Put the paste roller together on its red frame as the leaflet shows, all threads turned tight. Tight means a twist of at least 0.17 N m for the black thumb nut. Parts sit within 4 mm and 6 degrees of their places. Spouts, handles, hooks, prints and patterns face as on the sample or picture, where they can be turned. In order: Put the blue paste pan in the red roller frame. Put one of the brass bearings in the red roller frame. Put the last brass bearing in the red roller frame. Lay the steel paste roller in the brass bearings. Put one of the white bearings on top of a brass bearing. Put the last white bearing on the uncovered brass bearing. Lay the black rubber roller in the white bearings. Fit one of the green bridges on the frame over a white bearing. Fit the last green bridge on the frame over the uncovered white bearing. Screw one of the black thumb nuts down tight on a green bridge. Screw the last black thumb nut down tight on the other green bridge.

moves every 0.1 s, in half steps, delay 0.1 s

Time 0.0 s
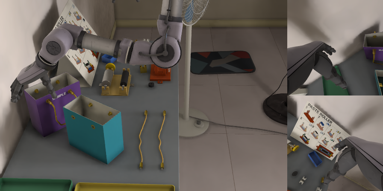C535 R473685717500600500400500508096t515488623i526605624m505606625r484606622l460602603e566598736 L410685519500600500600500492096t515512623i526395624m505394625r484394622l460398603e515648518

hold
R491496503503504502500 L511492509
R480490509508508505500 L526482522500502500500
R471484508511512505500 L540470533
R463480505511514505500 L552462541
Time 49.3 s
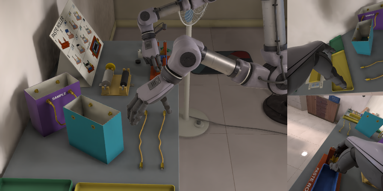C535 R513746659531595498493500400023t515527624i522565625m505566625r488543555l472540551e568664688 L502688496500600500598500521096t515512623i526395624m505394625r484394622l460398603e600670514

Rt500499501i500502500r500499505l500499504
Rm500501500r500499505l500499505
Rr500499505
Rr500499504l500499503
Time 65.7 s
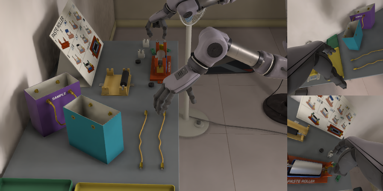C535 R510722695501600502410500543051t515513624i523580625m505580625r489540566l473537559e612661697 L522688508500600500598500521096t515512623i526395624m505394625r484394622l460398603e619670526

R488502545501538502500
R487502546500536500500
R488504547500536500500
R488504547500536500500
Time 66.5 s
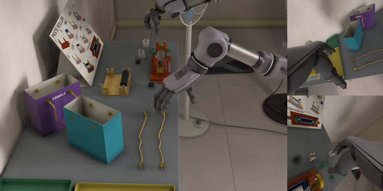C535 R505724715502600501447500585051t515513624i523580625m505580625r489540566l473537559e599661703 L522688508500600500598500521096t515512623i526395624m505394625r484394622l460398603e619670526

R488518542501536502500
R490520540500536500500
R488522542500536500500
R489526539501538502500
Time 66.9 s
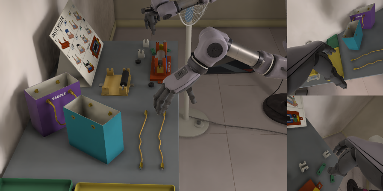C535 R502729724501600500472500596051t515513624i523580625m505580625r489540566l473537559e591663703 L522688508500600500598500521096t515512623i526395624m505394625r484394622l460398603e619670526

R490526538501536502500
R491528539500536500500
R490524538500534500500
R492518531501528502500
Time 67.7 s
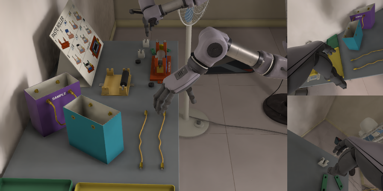C535 R499737737500600500513500599051t515514624i523580625m505580625r489540566l473537559e574665699 L522688508500600500598500521096t515512623i526395624m505394625r484394622l460398603e619670526

hold
hold
Rt500502500i500498500m500498500
Rt500505500i500495500m500495500
Rt500509500i499492500m500495500
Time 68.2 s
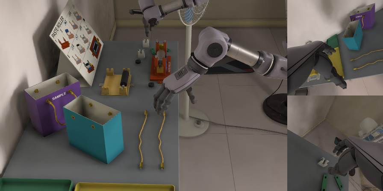C535 R499737737500600501513499599049t515514624i523579625m505579625r489540566l473537559e573665699 L522688508500600500598500521096t515512623i526395624m505394625r484394622l460398603e619670526

Rt500505500i500495500m500495500
Rt500504500i500495500m500495500
Rt500501500i500499500m500498500
Rt501508498i500495499m500497499r500500499
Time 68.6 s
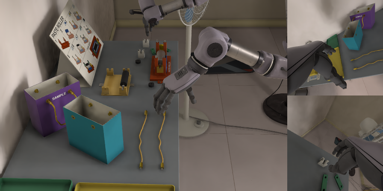C535 R499737737500600500513499599036t515521624i523572625m505572625r489540566l473537559e573665699 L522688508500600500598500521096t515512623i526395624m505394625r484394622l460398603e619670526

Rt500501500i500499500m500499500r500499500
Rt500502500i500499500m500499500
Rt501513497i500494499m500493498r500500498l500501499
R498502501t500500501i500500501m500499500r500501500l500500501
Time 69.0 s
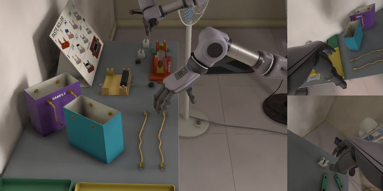C535 R499737737500600500513499599030t515525624i523570625m505570625r489540566l473537559e573665699 L522688508500600500598500521096t515512623i526395624m505394625r484394622l460398603e619670526

R491514502498500501500t500497501i500501501l500500501
R486526502
R484532500r500500501
R490538501
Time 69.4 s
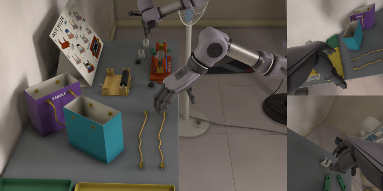C535 R497741738500600500513500599029t515525624i522569626m505569625r489541566l473538560e571666697 L522688508500600500598500521096t515512623i526395624m505394625r484394622l460398603e619670526

R494538500t500499500
R497538500
R498532501
R500524500
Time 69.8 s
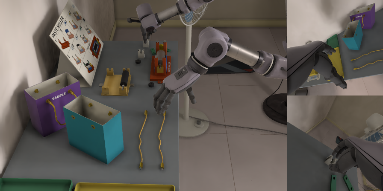C535 R496749737500600500513500599030t515524624i522569626m505570625r489540566l473538560e565667692 L522688508500600500598500521096t515512623i526395624m505394625r484394622l460398603e619670526

hold
R500504500
hold
hold
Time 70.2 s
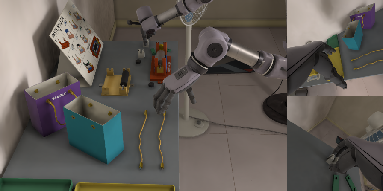C535 R496752738500600500513500599030t515524624i522569626m505570625r489540566l473538560e563667691 L522688508500600500598500521096t515512623i526395624m505394625r484394622l460398603e619670526

Rt500502500i500496500m500499501
Rt500505500i499493500m500496501
Rt500505500i499493499m500495500
Rt500505500m500494500
Rt500505500m500495500
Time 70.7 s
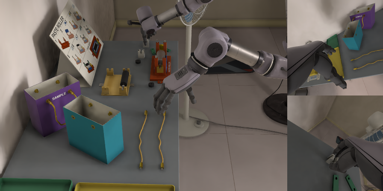C535 R496752738500600500513500599022t515528624i522563626m505566626r489540566l473538560e563667691 L522688508500600500598500521096t515512623i526395624m505394625r484394622l460398603e619670526

Rt500504499i500497500m500498499r500500499l500500499
Rt501508498i500494499m500497498r500500497l500500498
Rt501512496i499492498m500495497l500500497
Rr500500497
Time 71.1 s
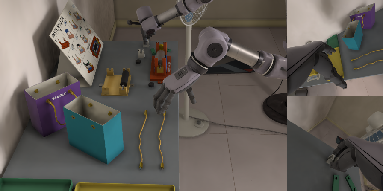C535 R496752738500600500513500599016t515531624i522561626m505562625r489540565l473538559e563667691 L522688508500600500598500521096t515512623i526395624m505394625r484394622l460398603e619670526

Rt501513496i499491497m500494498r500500497l500500498
Rl500500498
Rr500500497l500500498
Ri499491497l500500498
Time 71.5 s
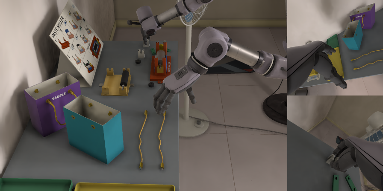C535 R496752738500600500513500599014t515532624i522561625m505562625r489540561l473538556e563667691 L522688508500600500598500521096t515512623i526395624m505394625r484394622l460398603e619670526

R500496500r500501497l500501498
R500478500
R500456500r500501498l500501498
R505430493
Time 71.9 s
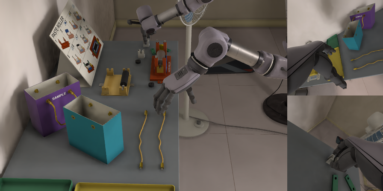C535 R496750737500600500513500599014t515532624i522561625m505561625r488541558l473538553e564667692 L522688508500600500598500521096t515512623i526395624m505394625r484394622l460398603e619670526

R510414481r500501498l500501498
R520418459
R529426438
R535436427500498500500
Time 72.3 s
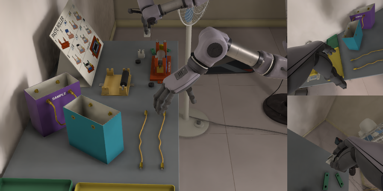C535 R498733733499600500513500599014t515532624i522561625m505561625r488542556l472539551e575665698 L522688508500600500598500521096t515512623i526395624m505394625r484394622l460398603e619670526

R538442422
R542458417
R542476414499498498500
R542490414
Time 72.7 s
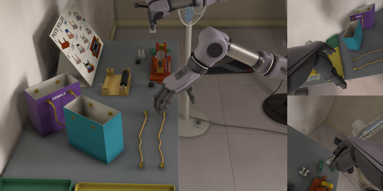C535 R506721717499600501512500599014t515532624i522560625m505561625r488542556l472539551e586667695 L522688508500600500598500521096t515512623i526395624m505394625r484394622l460398603e619670526

R537500426
R525504447500500500500
R517504467t502512496m500496499l500501500
R507502483
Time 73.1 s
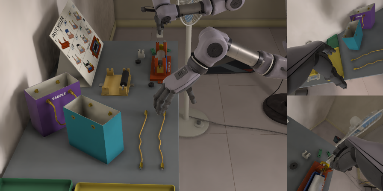C535 R514720701499600501511500599014t515532624i522560625m505561625r488542556l472539551e593672680 L522688508500600500598500521096t515512623i526395624m505394625r484394622l460398603e619670526

R502502493
hold
R500500500
hold
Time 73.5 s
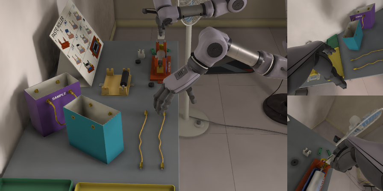C535 R515720698499600500511500599014t515532624i522561625m505562625r488542556l472540551e594672677 L522688508500600500598500521096t515512623i526395624m505394625r484394622l460398603e619670526

hold
R500506500501498502500
R502514499504496502500
R502520499
R500522500
R498522501
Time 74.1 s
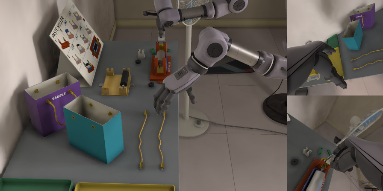C535 R515723698499600502509498600014t515532624i522561625m505562625r488542556l472540551e595673676 L522688508500600500598500521096t515512623i526395624m505394625r484394622l460398603e619670526

R500520500
R502512499i499490497
R500504500
hold
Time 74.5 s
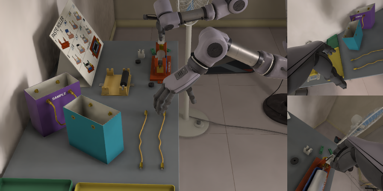C535 R515727698499600502509498600014t515532624i522560625m505562625r488542556l472540551e595673675 L522688508500600500598500521096t515512623i526395624m505394625r484394622l460398603e619670526

R500500500
R500502500
R500516500
R500530500
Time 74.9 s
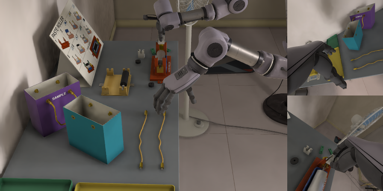C535 R515727698499600502509498600014t515532624i522560625m505561625r488542556l472540551e595673675 L522688508500600500598500521096t515512623i526395624m505394625r484394622l460398603e619670526

R500534500
R500530500t503512497
R500522500
R499516498
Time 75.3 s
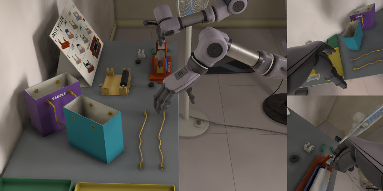C535 R515734698499600502509498600014t515531624i522560625m505561625r488542556l472540551e594673674 L522688508500600500598500521096t515512623i526395624m505394625r484394622l460398603e619670526

R499508498t502511497i499491497m500497499
hold
R500502500t502510498
Rt502509498i499492497m500498499
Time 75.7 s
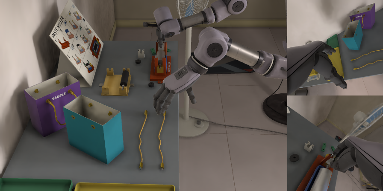C535 R515736698499600502509498600014t515532624i522560625m505561625r488542556l472540551e594673673 L522688508500600500598500521096t515512623i526395624m505394625r484394622l460398603e619670526

Rt501507498i499494498
Rt501502499i500498499m500499500
Rt500500499i500501500m500501500
Rt500499500
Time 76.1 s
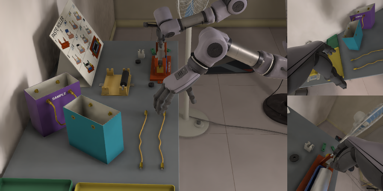C535 R515736698499600502509498600016t515531624i522561625m505562625r488542556l472540551e594673674 L522688508500600500598500521096t515512623i526395624m505394625r484394622l460398603e619670526

Ri500501500m500501500
Rt500499500i500501500m500501500
Rt500497500i500503500m500503500
Rt500496500i501506500m500505500r500499503l500499502
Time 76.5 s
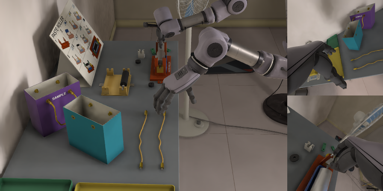C535 R515736698499600502509498600019t515529624i522563626m505563625r488542556l472540551e594673674 L522688508500600500598500521096t515512623i526395624m505394625r484394622l460398603e619670526

Rr500498506l500499504
Rt500499500r500498508l500499504
Rl500499505
Rr500500504
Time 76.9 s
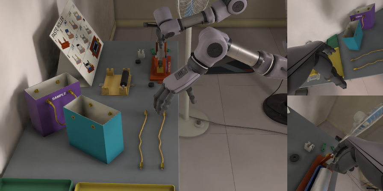C535 R515736698499600502509498600027t515526624i522568626m505568625r489540563l473539555e594673674 L522688508500600500598500521096t515512623i526395624m505394625r484394622l460398603e619670526

Rl500499503
Rl500499502
Rr500500501
R500496500t500498500i500501500m500502500
R500480500
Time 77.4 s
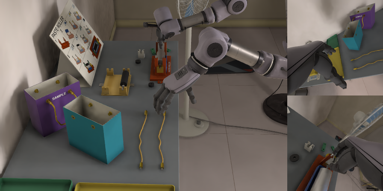C535 R515736698499600502509498600027t515526624i522568626m505568625r489540566l473538559e594673674 L522688508500600500598500521096t515512623i526395624m505394625r484394622l460398603e619670526

R498462501i500501500m500501500
R491442505
R478430508500502500500
R450452522500504500500
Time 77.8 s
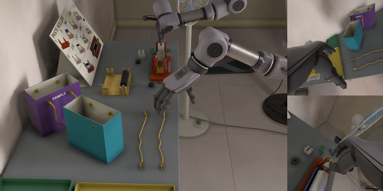C535 R514726699498600502510498600030t515524624i522569626m505570625r489540566l473538559e594673675 L522688508500600500598500521096t515512623i526395624m505394625r484394622l460398603e619670526

R425488533499506498500
R418516537499506498500
R425536533499506498500
R450554522499506498500
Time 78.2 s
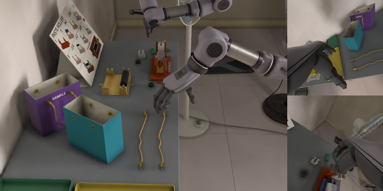C535 R498725706499600501514499599030t515524624i522569626m505570625r489540566l473538559e580673680 L521688508500600500598500521096t515512623i526395624m505394625r484394622l460398603e619670526

R477558510499506498500
R494550502
R498534501498502501500
R500516500
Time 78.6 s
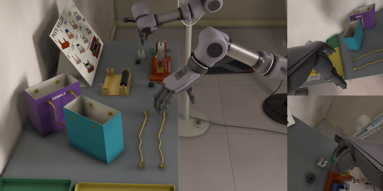C535 R493736708501600500517500598030t515524624i522569626m505570625r489540566l473538559e569672678 L522688508500600500598500521096t515512623i526395624m505394625r484394622l460398603e619670526

R500506500
hold
hold
hold
R493512501
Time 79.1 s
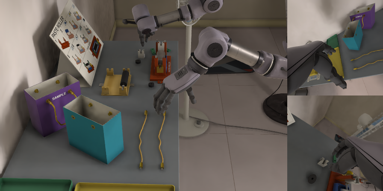C535 R493737708500600500518500598030t515524624i522569626m505570625r489540566l473538559e569672678 L522688508500600500598500521096t515512623i526395624m505394625r484394622l460398603e619670526

R484526503
R483534502
R487538500501500502500
R493540501
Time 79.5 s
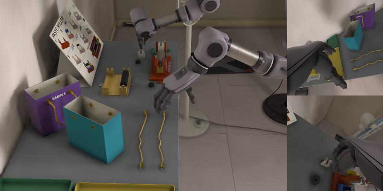C535 R491742708500600500518500598030t515524624i522569626m505570625r489540566l473538559e565672676 L522688508500600500598500521096t515512623i526395624m505394625r484394622l460398603e619670526

R497538500
R500532500
R500524500
R500512500500500500500
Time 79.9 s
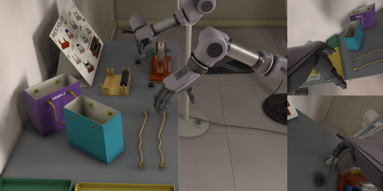C535 R490750708500600500518500598030t515524624i522569626m505570625r489540566l473538559e561671674 L522688508500600500598500521096t515512623i526395624m505394625r484394622l460398603e619670526

hold
hold
Rt500501500i500498500m500498500
Rt500504500i499494500m500495500
Rm500495500
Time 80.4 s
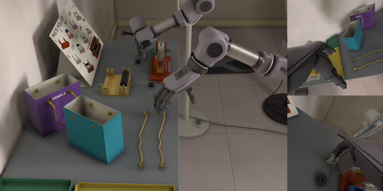C535 R490752708500600500518500598029t515525624i522568626m505569625r489540566l473538559e560671673 L522688508500600500598500521096t515512623i526395624m505394625r484394622l460398603e619670526

Rt500504501i499494500m500495500
Rt500503501m500495500
Rt500504500m500497500
Rt500504499i500498499m500498499
